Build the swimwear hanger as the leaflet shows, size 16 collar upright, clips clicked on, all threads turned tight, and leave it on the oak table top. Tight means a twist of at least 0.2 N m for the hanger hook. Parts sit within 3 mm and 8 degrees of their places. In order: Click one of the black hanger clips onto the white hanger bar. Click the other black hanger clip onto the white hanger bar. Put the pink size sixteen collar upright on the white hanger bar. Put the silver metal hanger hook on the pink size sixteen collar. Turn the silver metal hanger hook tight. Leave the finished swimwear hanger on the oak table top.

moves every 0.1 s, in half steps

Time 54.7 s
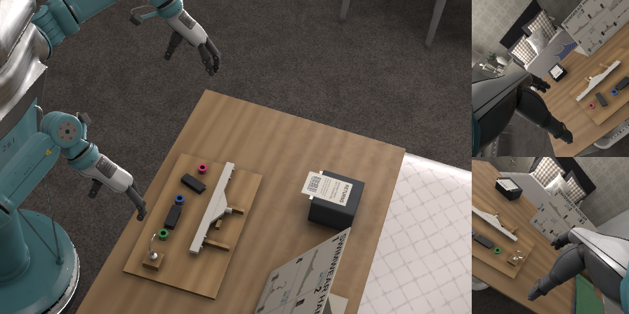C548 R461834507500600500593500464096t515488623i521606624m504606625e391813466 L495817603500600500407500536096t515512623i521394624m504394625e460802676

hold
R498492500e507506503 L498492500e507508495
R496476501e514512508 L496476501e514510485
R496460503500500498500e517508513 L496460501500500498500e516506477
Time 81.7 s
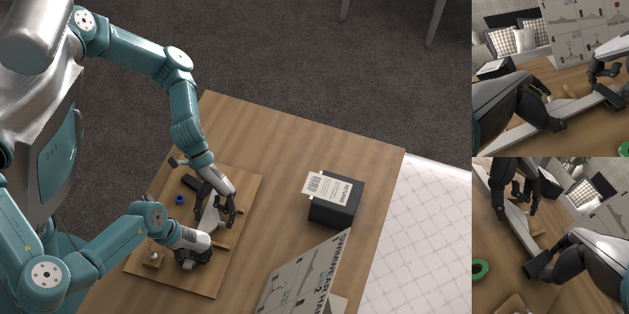C548 R503890511500600501600500507022t515521624i515570625m507545563e432831452 L514889541489585449404505528045t515494625i514412625m506456565e480859644

Ri503480495 L495468511504490500500i501497500m500500506
Ri503481495 L486462524512476499500t500501500m500500506
L474466539520460500500t500499500m500500505e510492481
L466472556526444501500m500501504e512496465
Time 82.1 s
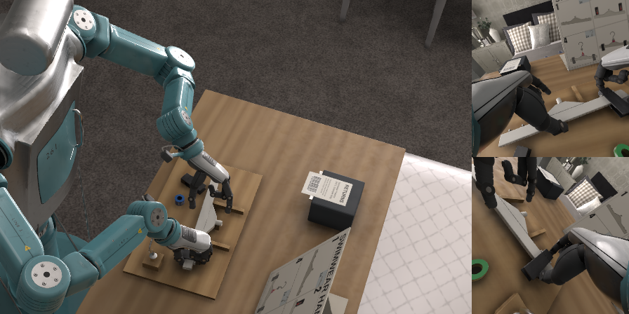C548 R503890511500600501600500507022t514521624i516570625m507545563e432831452 L510882548499590456400503508048t515497625i515410625m506456572e482858643

L466482556526442503500e509500455
L474492543521456504500
L481496530517468504500
L485498526515472505500
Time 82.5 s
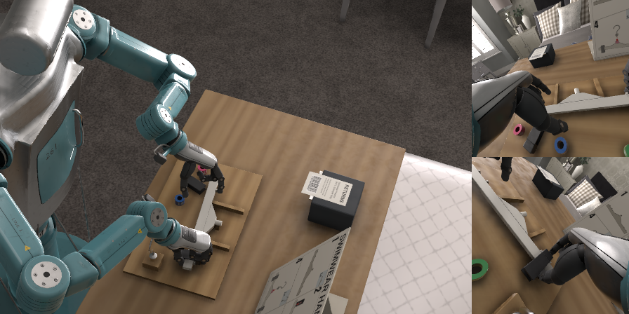C548 R503890511500600501600500507022t514521624i516570625m507545563e432831452 L506880557508595470403501477048t515496625i515410625m506457574e483858635

L484498520513474505500e524468475
L482500522513472507500e557398484
Rt503519496 L480502536517462510500e570348481
L477504551522452514500e553346468
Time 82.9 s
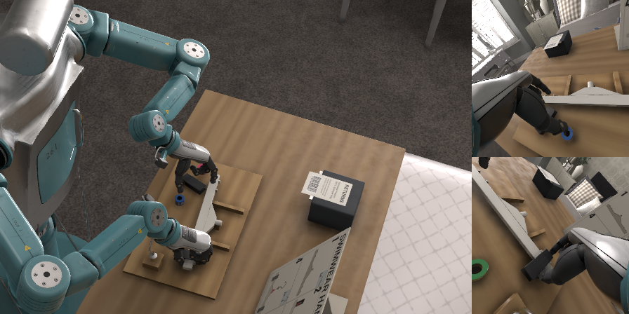C548 R503890511500600501600500507022t514521624i516570625m507545563e432831452 L501880563509598482411500455048t515496625i515410625m506457574e492841631

L476506557522446516500e530378463
L474508559522442518500e515414468
L473512555520446520500e506444477
L480510538514460517500e503464486
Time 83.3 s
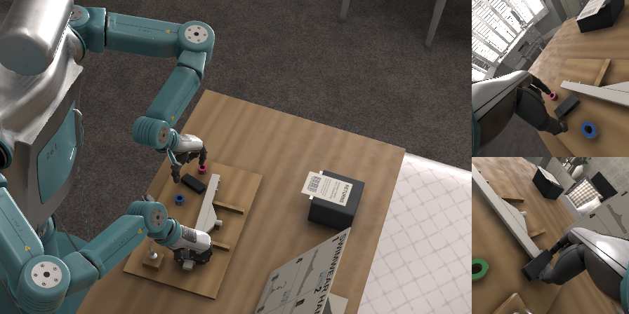C548 R503890511500600501600500507022t514521624i516570625m507545563e432831452 L497882574503600497432500427048t515496625i515410625m506457574e496822625

L486506522507476511500e501478492
Le499490494
Rt504519496i502482495 L498502502
L500502500500500502500
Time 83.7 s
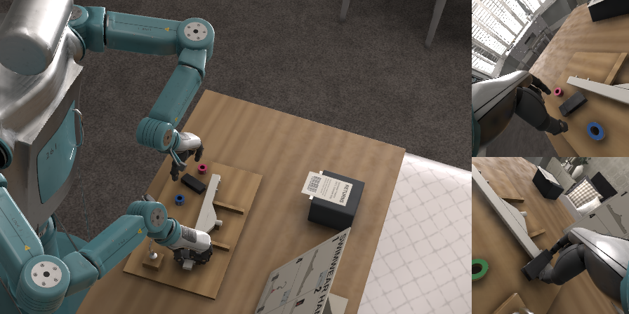C548 R503890511500600501600500507022t515520624i516570625m507545563e432831452 L495883577498600500440499420048t515496625i515410625m506457574e496819624

hold
hold
hold
Lt500497500i500505500e500492496
Lt500491500i500510500
